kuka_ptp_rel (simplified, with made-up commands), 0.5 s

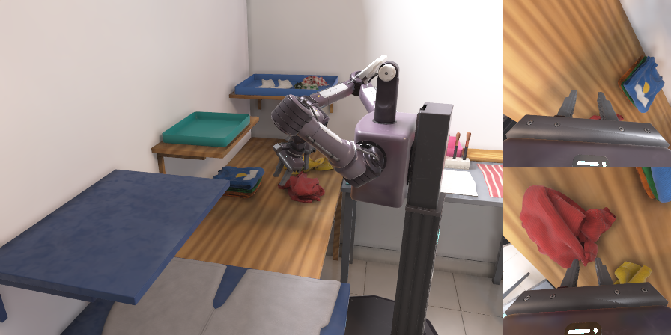R joints 127 48 -123 117 -75 19 -98, 431 -218 878, 0 0 -100, 95 -30 0, 30. L joints 141 35 -110 138 -72 10 66, 397 113 959, 43 1 -90, 75 -56 35, 40. Torso joints 598. Base. Camera -199 1459 1624, 43 -81 -39, -89 -46 -3

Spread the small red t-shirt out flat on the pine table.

R: PTP_REL {A1 -1.96, A2 -0.38, A3 -0.62, A4 -0.28, A5 1.55, A6 -1.72, A7 -1.26}
